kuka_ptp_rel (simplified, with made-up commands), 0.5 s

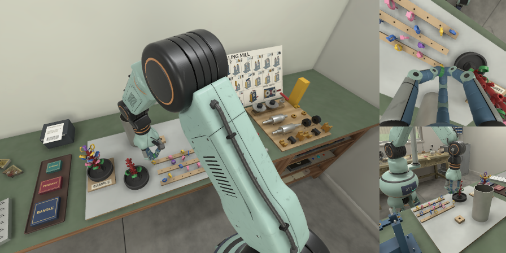R joints -6 33 99 -4 48 -65, 472 42 108, -12 -5 -99, 27 96 -8, 0, tips 0 -9 146, 5 4 146, -6 5 146. Torso joints 285. Base. Camera 37 164 736, 56 -40 -73, -58 -82 0

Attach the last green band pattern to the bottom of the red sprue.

PTP_REL {A1 2.75, A2 5.41, A3 -9.82, A4 12.67, A5 9.56, A6 21.04}
